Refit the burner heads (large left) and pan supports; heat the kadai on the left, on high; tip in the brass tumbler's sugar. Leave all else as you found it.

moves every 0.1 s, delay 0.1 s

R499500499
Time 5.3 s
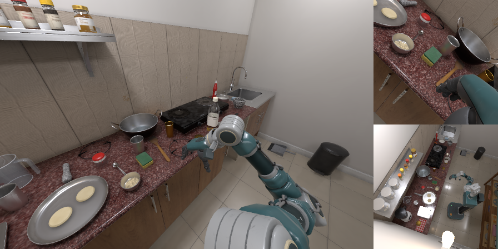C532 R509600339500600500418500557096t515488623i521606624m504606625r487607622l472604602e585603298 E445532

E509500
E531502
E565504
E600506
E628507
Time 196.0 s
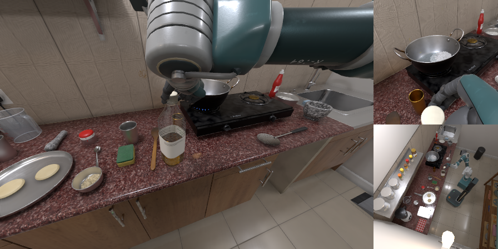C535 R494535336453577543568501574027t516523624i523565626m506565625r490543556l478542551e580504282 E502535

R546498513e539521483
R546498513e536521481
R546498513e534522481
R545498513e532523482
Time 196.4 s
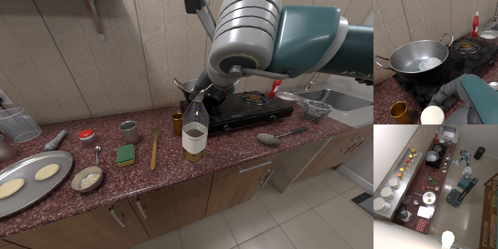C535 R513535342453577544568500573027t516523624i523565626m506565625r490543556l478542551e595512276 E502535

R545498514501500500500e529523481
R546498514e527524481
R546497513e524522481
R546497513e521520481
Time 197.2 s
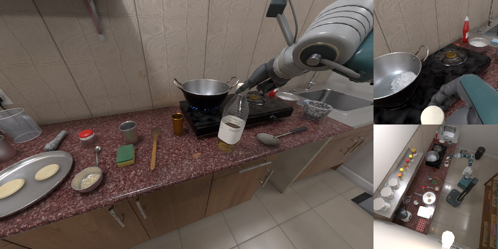C535 R553536354453577543568501573027t516523624i523565626m507565625r490543556l478542551e615530260 E502535

R537499517
R532500519
R528501521501500500500
R525504522e500503502
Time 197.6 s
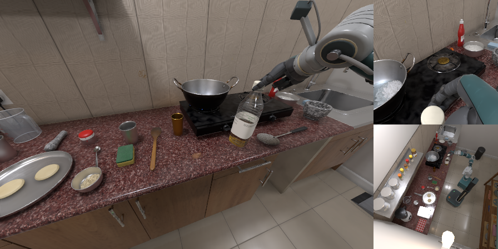C535 R568537362453577543568501573027t516523624i523565626m507565625r490543556l478542551e617534259 E502535

R521509521
R515514517
R507517509
R502515502
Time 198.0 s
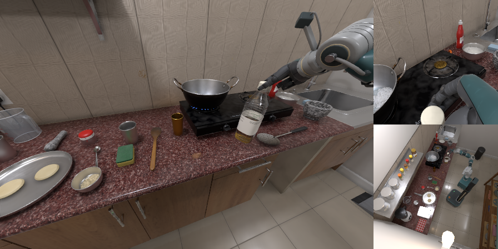C535 R576542370453577543568500573027t515523624i523565626m507565625r490543556l478542551e617536260 E502535

R499512498
R499508498
hold
hold
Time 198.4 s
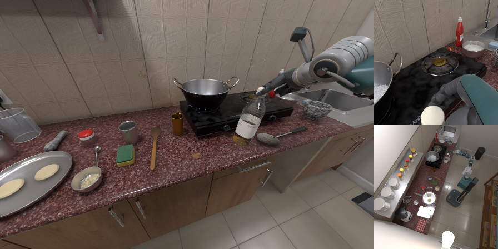C535 R576547370453577544568500573027t516523624i523565626m507564625r490543556l478542551e617538260 E502535

hold
hold
hold
hold
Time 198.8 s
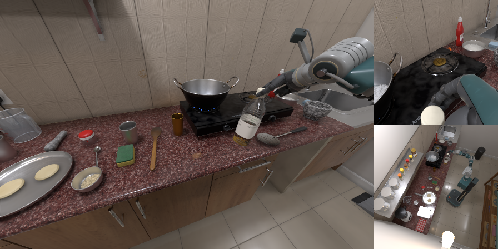C535 R576547370453576544568500573027t516523624i523565626m507564625r490543556l478542551e618538260 E502535

Rt502535487i498482493m499482491
hold
R498501499t501520495i499490497m499490496
Rt500502500i500499500m500499500
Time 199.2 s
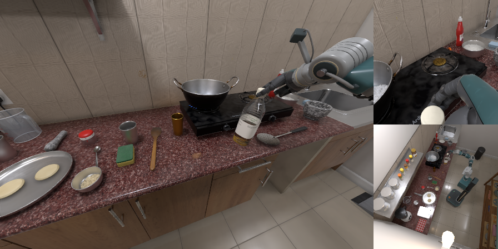C535 R576547370453576544568500573027t516523624i523565626m507564625r490543556l478542551e618538260 E502535

Rt500499500i500501500m500501500
Rt500499500i499502500m500502500
Rt500499500i499502500m500502500
Rt500499500i499502500m500503500
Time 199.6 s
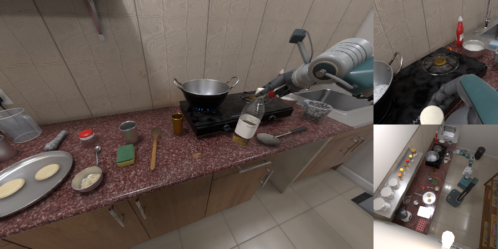C535 R576547370453576544568500573031t517520625i523567626m507566625r490543556l478542551e618538260 E502535

Rt499495499i500508500m500508500r500499502l500499501
Rt499491499i501512499m500513500r500498506l501498505
Rt499488500i501516500m500516500r500499504l500499503
Rt499489500i501514500m500514500r500497504l501499505
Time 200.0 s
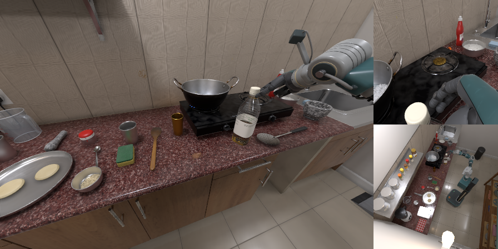C535 R576547370453577544568500573049t516513624i523577625m507577626r490541560l478540554e618538260 E502535

Rt500494500i500508500r500498504l501499504
Rt500498500
Rl500500502
Rr500501502l500500501
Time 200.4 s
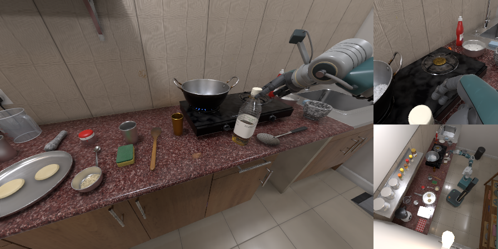C535 R576547370453576544568500573068t515505624i523588626m507588626r490539564l479539558e618538260 E502535

hold
hold
R504490494
R509482489t500497500i500503500m500503500
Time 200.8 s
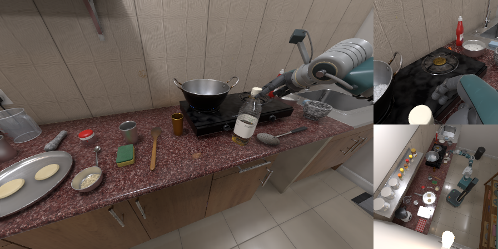C535 R576547370453576544568500573068t515505624i523588626m507588626r490540566l479539559e618538260 E502535

R514475484t500492500i500509500m500509500
R516475482500502500500t500487500i500514500m500514500
R522470477501504500500t500488499i500509500m500512500
R527467472501506501500i500506499
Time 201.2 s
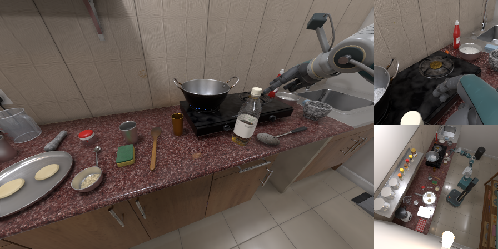C535 R582538364453576545569500572092t515494625i524601626m507600626r490540566l479539559e619537255 E502535

R529465469501507501500
R528467471501507501500
R521474477501506501500e503498487
R514482484501504501500e502498490
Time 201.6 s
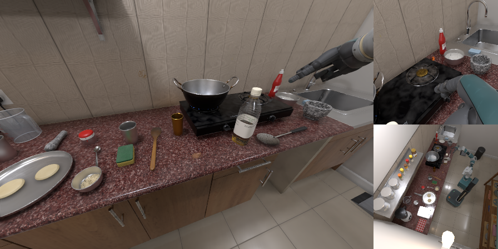C535 R593526355456575550575500566096t515490624i524604625m507604626r490540566l479539559e620537250 E502535

R506490491
R502496496
hold
hold
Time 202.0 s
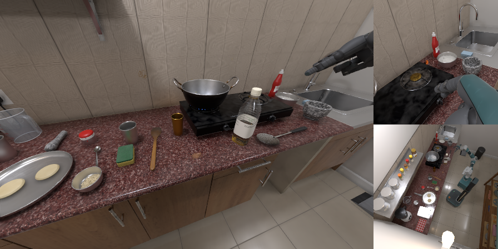C535 R597521351457574552577500563096t515490624i524604625m507604626r490540566l479539559e621537248 E502535

hold
hold
hold
hold
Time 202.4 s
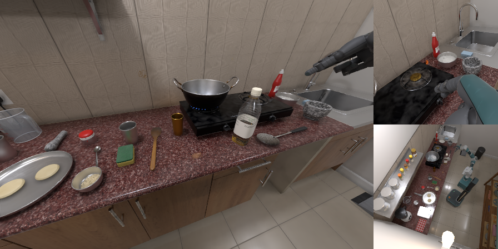C535 R597521351457574552577500563096t515490624i524604625m507604626r490540566l479539559e621537248 E502535

hold
hold
hold
hold
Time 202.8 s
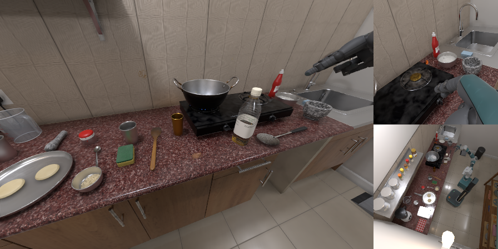C535 R597521351457574552577500563096t515490624i524604625m507604626r490540566l479539559e621537248 E502535

hold
hold
hold
hold
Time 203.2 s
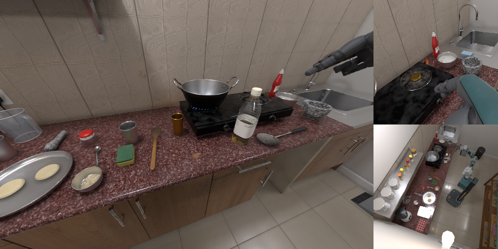C535 R597521351457574552577500563096t515490624i524604625m507604626r490540566l479539559e621537248 E502535

hold
hold
hold
hold
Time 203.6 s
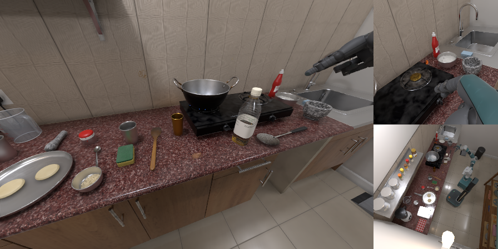C535 R597521351457574552577500563096t515490624i524604625m507604626r490540566l479539559e621537248 E502535

done
